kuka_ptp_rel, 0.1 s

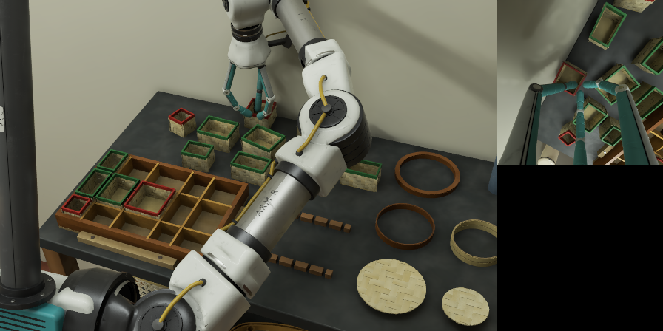R joints 137 29 -103 64 -74 95 37, 751 -143 52, 11 -1 -99, -99 6 -11, 13, tips 0 -13 199, 12 7 199, -11 7 199. Torso joints 107. Base. Camera -355 -498 920, 71 24 -66, 29 -96 -4

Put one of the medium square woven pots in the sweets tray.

PTP_REL {A1 -0.19, A2 0.04, A3 -0.01, A4 0.11, A5 -0.10, A6 -0.19, A7 0.06}
GRIP(6.7)
SET_thumb({thumb_x 0.0, thumb_y 1.1, thumb_z 0.0})
SET_middle({middle_x 1.5, middle_y -1.1, middle_z 0.0})
